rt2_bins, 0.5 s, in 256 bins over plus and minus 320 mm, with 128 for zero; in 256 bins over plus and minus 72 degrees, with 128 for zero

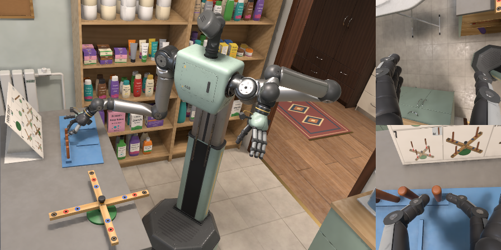R 411 -630 928, 58 -40 -71, -57 -82 0, 28, tips 0 -25 145, 23 102 129, 0 21 146, -23 102 129. L 361 392 1350, 42 3 -91, -59 -75 -29, 126, tips 0 76 145, 23 -74 147, 0 -74 147, -23 -74 147. Base. Camera 1455 697 2151, -73 -39 -56, -55 82 14

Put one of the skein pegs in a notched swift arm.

0 131 126 124 128 128 128 203 128 129 128 128 128 128 128 127 128 128 127 129 128 128 128 128 128 128 0 128 128 128 128 128 128 128 128 128 128 128 128 128 128 128
